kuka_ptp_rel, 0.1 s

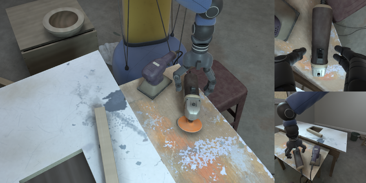R joints 97 16 -125 100 -59 -11 101, 771 -37 90, 20 -7 -98, 33 95 0, 89, tips 0 -57 177, 15 55 178, -15 55 178. Torso joints 625. Camera 1474 -424 997, -62 14 -77, 22 98 0

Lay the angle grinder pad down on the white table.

PTP_REL {A1 -0.86, A2 -0.08, A3 0.06, A4 -0.78, A5 0.21, A6 -0.45, A7 -0.57}
GRIP(90.1)
